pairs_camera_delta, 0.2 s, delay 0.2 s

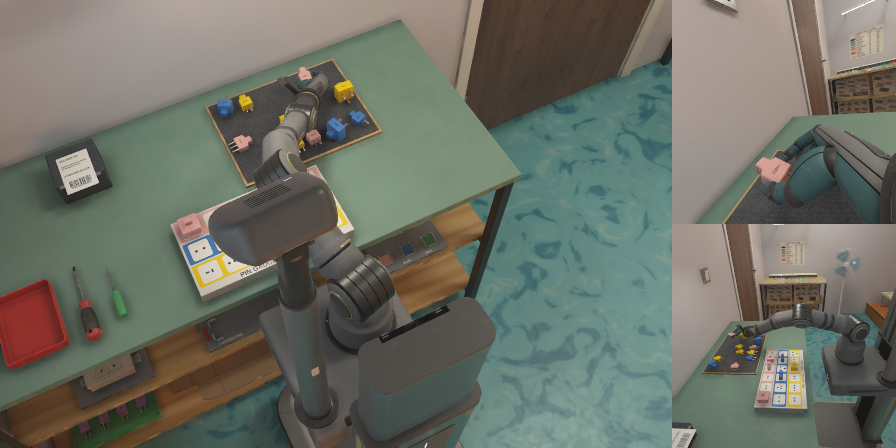R -77 -377 1790, -43 -37 82, 85 -48 23, 15, tips 13 19 104, 13 58 105, 5 37 54. Base. Camera 1415, -3 -52 -85

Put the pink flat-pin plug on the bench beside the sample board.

position x=+125 y=+15 z=-13 rotation rx=+5.3 ry=+11.4 rz=+18.8 grip=-15 thumb thumb_x=+1 thumb_y=+12 thumb_z=-3 index index_x=+2 index_y=-12 index_z=-3 middle middle_x=+0 middle_y=+0 middle_z=-1 | base forward=+0 left=+0 turn_left=+0.0
